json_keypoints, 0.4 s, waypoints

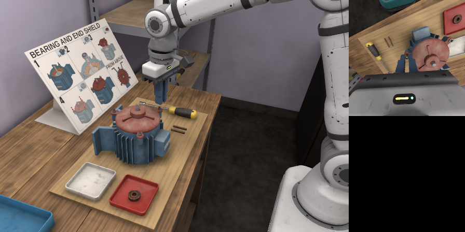R 560 19 179, -1 0 -100, 13 99 -1, 9. Camera 227 622 602, 35 -74 -57, -89 -46 5
{"arm": {"points": [561.4, 19.0, 299.1, 558.6, 4.1, 179.2, 562.3, 33.0, 179.0]}}

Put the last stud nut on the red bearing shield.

{"arm": {"points": [562.5, 19.0, 297.8, 560.4, 8.6, 177.8, 563.1, 28.6, 177.8]}}
